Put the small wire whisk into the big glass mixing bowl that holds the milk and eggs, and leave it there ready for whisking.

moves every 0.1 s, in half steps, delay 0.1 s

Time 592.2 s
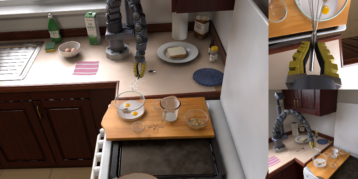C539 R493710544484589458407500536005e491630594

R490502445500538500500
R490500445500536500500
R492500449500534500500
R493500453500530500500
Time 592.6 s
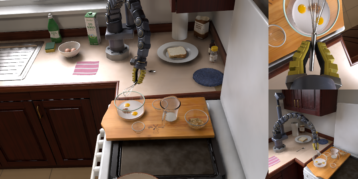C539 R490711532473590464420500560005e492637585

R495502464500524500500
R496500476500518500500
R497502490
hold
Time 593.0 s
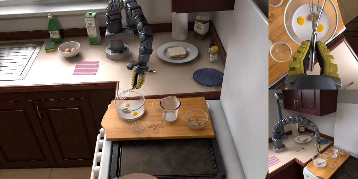C539 R489711525468590470432500573005e493643581

hold
R500504498504500496500
R502508496509500489500
R504516496515500481500
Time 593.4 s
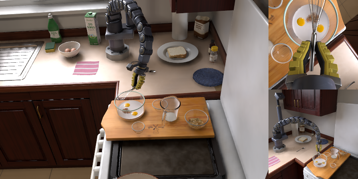C539 R489711524470591472432500573005e492644579

R506520496520500477500
R504526494522500474500
R502530494522502474500
R497532490520502473500
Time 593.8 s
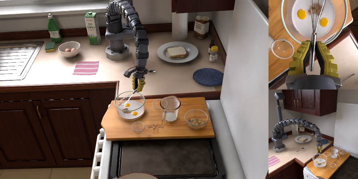C539 R490716523487598486432501573005e486651573

R493532489518500475500
R491526491515500481500
R494518494511500487500
R498514498
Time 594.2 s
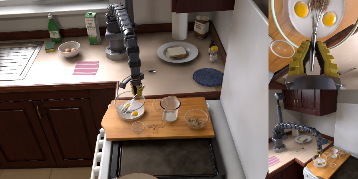C539 R489722522502600498433503574005e480662568

R500508500
R500504500
hold
hold
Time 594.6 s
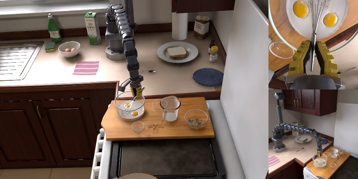C539 R488724521504600500433503574005e480663568

hold
hold
R500502500500500498516
R502498498500500498517
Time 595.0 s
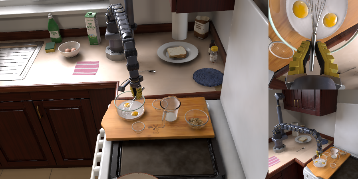C539 R488724521504600500433503574005e480663568

R500484498498500502500
R498464498496500506506
R500440500493500510500
R504426504489500513517
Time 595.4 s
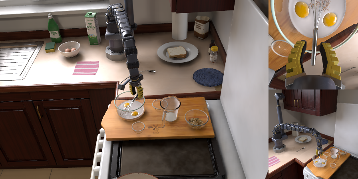C539 R488719521502600498433503574031e481657569

R515426513483500519500
R524432524480500525520
R530442530480498529500
R532450530478498528517
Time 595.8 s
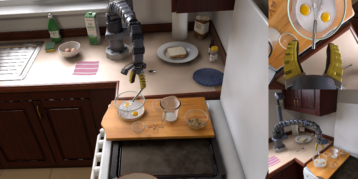C539 R492703525487598485432502573067e489639579

R530456528480500525500
R526460522482500521507
R519474517489500517500
R513480511491500511500
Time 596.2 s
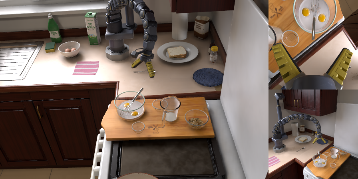C539 R499694530470591471431500573088e498632587

R506490506
hold
hold
R500502500500500500500
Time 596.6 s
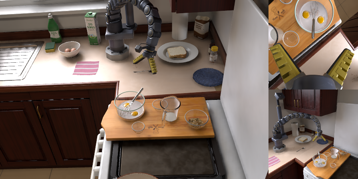C539 R500692532467589469432500573088e499631589

hold
hold
hold
hold
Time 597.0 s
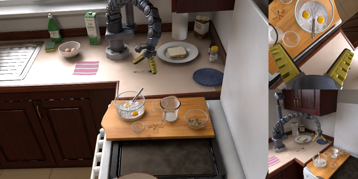C539 R500693532467589469432500573088e499631589

hold
hold
hold
hold
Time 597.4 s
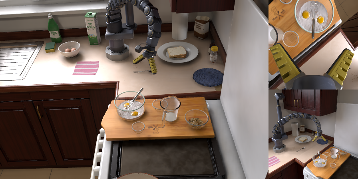C539 R500693532467589469432500573088e499631589

hold
hold
hold
hold
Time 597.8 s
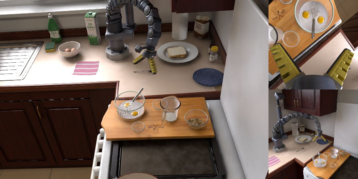C539 R500693532467589469432500573088e499631589

hold
hold
hold
hold
